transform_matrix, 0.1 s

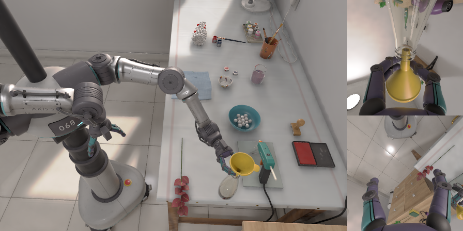R 273 38 323, 0 0 -100, 0 100 0, 83, tips 0 -50 96, 8 49 97, -8 49 97. L 543 299 198, 94 -31 12, 31 95 1, 13, tips 0 12 96, 8 -12 97, -8 -12 97. Camera 629 -45 869, -44 41 -80, 67 74 0
right matrix: -1.000 -0.002 0.002 0.273 -0.002 1.000 0.000 0.038 -0.002 0.000 -1.000 0.323; gripper: 0.083; thumb: 0.000 -0.050 0.096; index: 0.008 0.049 0.097; middle: -0.008 0.049 0.097
left matrix: 0.114 0.311 0.944 0.543 -0.030 0.950 -0.310 0.299 -0.993 0.007 0.117 0.198; gripper: 0.013; thumb: 0.000 0.012 0.096; index: 0.008 -0.012 0.097; middle: -0.008 -0.012 0.097

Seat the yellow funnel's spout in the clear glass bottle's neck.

left matrix: 0.111 0.311 0.944 0.543 -0.030 0.951 -0.309 0.299 -0.993 0.006 0.114 0.198; gripper: 0.000; thumb: 0.000 0.004 0.093; index: 0.008 -0.005 0.094; middle: -0.008 -0.005 0.094
